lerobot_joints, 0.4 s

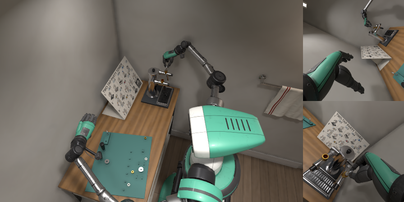R joints 71 95 -50 60 115 -74 -46, 407 -684 1074, 7 3 -100, 98 18 8, 0, tips 15 36 125, 16 54 126, 6 45 64, -10 43 56, -22 42 51. L joints 89 30 -57 66 122 -60 -76, 642 30 1162, 42 -50 -76, 14 86 -49, 96, tips 15 12 123, 21 -106 124, 4 -106 125, -13 -107 122, -28 -104 102. Torso joints 250. Base. Camera 169 501 2084, 18 -62 -76, -95 -30 2
{"right_j1.pos": 70.7, "right_j2.pos": 95.1, "right_j3.pos": -49.9, "right_j4.pos": 59.6, "right_j5.pos": 114.8, "right_j6.pos": -74.4, "right_j7.pos": -46.4, "right_grip.pos": 0, "right_thumb_x.pos": 14.8, "right_thumb_y.pos": 36.0, "right_thumb_z.pos": 124.8, "right_index_x.pos": 16.2, "right_index_y.pos": 53.7, "right_index_z.pos": 126.0, "right_middle_x.pos": 6.2, "right_middle_y.pos": 44.8, "right_middle_z.pos": 63.6, "right_ring_x.pos": -10.1, "right_ring_y.pos": 42.5, "right_ring_z.pos": 56.5, "right_little_x.pos": -21.9, "right_little_y.pos": 41.8, "right_little_z.pos": 51.3, "left_j1.pos": 88.8, "left_j2.pos": 30.1, "left_j3.pos": -57.1, "left_j4.pos": 65.6, "left_j5.pos": 121.7, "left_j6.pos": -60.1, "left_j7.pos": -75.8, "left_grip.pos": 100, "left_thumb_x.pos": 15.1, "left_thumb_y.pos": 12.0, "left_thumb_z.pos": 123.1, "left_index_x.pos": 21.1, "left_index_y.pos": -105.7, "left_index_z.pos": 124.2, "left_middle_x.pos": 4.0, "left_middle_y.pos": -106.2, "left_middle_z.pos": 125.3, "left_ring_x.pos": -12.5, "left_ring_y.pos": -106.9, "left_ring_z.pos": 121.5, "left_little_x.pos": -28.1, "left_little_y.pos": -104.4, "left_little_z.pos": 102.2, "t1.pos": 249.9, "forward.pos": 0.0, "left.pos": 0.0, "turn_left.pos": 0.0}

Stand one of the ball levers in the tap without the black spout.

{"right_j1.pos": 70.2, "right_j2.pos": 95.5, "right_j3.pos": -50.9, "right_j4.pos": 59.9, "right_j5.pos": 115.9, "right_j6.pos": -73.3, "right_j7.pos": -46.9, "right_grip.pos": 0, "right_thumb_x.pos": 16.0, "right_thumb_y.pos": 45.0, "right_thumb_z.pos": 122.3, "right_index_x.pos": 18.1, "right_index_y.pos": 43.5, "right_index_z.pos": 122.2, "right_middle_x.pos": 6.2, "right_middle_y.pos": 44.9, "right_middle_z.pos": 63.5, "right_ring_x.pos": -10.2, "right_ring_y.pos": 42.8, "right_ring_z.pos": 56.4, "right_little_x.pos": -21.5, "right_little_y.pos": 41.8, "right_little_z.pos": 51.3, "left_j1.pos": 88.8, "left_j2.pos": 30.1, "left_j3.pos": -57.1, "left_j4.pos": 65.6, "left_j5.pos": 121.7, "left_j6.pos": -60.1, "left_j7.pos": -75.8, "left_grip.pos": 100, "left_thumb_x.pos": 15.0, "left_thumb_y.pos": 12.0, "left_thumb_z.pos": 123.1, "left_index_x.pos": 21.1, "left_index_y.pos": -105.7, "left_index_z.pos": 124.2, "left_middle_x.pos": 4.0, "left_middle_y.pos": -106.2, "left_middle_z.pos": 125.3, "left_ring_x.pos": -12.5, "left_ring_y.pos": -106.9, "left_ring_z.pos": 121.5, "left_little_x.pos": -28.1, "left_little_y.pos": -104.4, "left_little_z.pos": 102.2, "t1.pos": 249.9, "forward.pos": 0.0, "left.pos": 0.0, "turn_left.pos": 0.0}
